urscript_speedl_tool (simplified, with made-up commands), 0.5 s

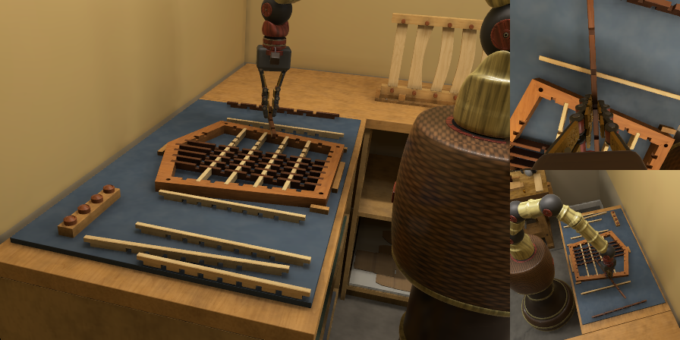R 62 444 1361, -1 100 0, 100 1 5, 9. Base. Camera 537, 2 42 91, 100 -4 0

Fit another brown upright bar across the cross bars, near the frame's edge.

speedl(in_tool([-0.117, -0.010, 0.000, 0.00, 0.00, -1.25]), a=5)
rq_move(255)
set_base([0.000, 0.000, 0.000])
